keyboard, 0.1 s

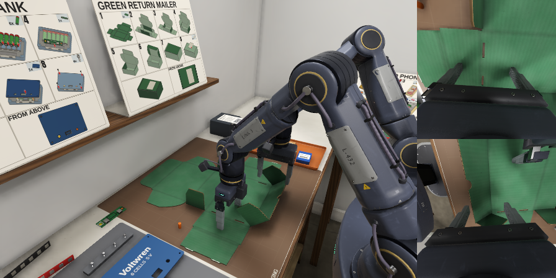R 212 510 750, 0 100 0, -88 0 47, 80. L 66 578 655, 0 100 0, 50 0 87, 110. Base. Camera 593, 0 45 89, 100 0 0

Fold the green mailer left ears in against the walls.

R> d1 s3
